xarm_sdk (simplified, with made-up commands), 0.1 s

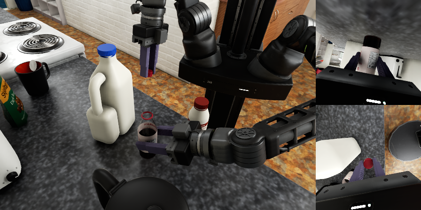R 406 -257 162, 17 -2 -99, -95 25 -17, 29. L 585 -184 65, -8 -92 -38, 100 -9 0, 51. Camera 934 -22 512, -71 -27 -65, -37 93 2
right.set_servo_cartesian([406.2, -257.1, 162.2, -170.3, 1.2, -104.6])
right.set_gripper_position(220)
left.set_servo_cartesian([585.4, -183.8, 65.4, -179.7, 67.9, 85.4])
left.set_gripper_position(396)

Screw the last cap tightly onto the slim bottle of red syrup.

right.set_servo_cartesian([438.8, -222.6, 185.3, -173.9, -0.6, -85.1])
right.set_gripper_position(148)
left.set_servo_cartesian([586.3, -183.8, 65.2, -179.6, 68.0, 85.4])
left.set_gripper_position(350)
